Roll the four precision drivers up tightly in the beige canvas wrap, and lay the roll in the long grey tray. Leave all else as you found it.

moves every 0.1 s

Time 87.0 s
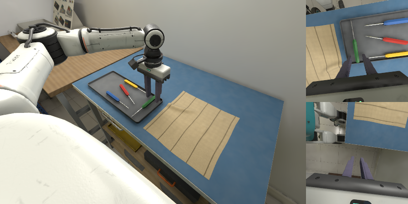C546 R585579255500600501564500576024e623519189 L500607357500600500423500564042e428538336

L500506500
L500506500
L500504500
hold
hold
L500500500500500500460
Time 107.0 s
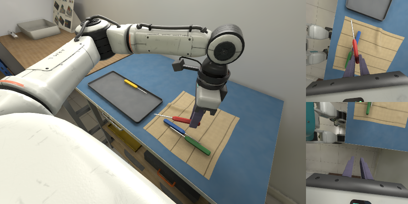C546 R585579255500600501564500576024e623519189 L538595313499600500532500595015e467535337

L535512469500538499500e539503488
L524522480500524499500
L512528491500509499500
L504526497
L500518499500500500500
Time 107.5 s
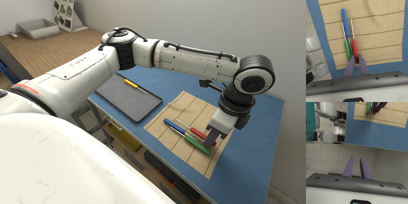C546 R585578255500600501564500576024e623518189 L549607304500600500565500576015e480540333

L500508500
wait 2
L499500500
L499500500500500500510
L500500500500500500508
hold
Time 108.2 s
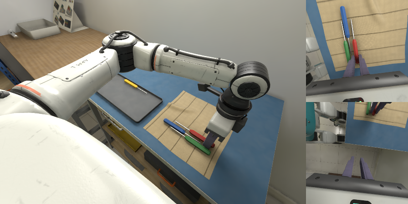C546 R585578255500600501564500576024e623519189 L549609304500600500564500576015e480541333

hold
hold
hold
L500498500
L500485500
L498471502
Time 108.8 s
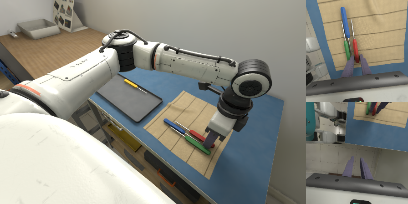C546 R585578255500600501564500576024e623519189 L549606303500600500564500576023e480539333

L491463510
L482463518500500500525
L473475527e468486510
L466490534
L463498537
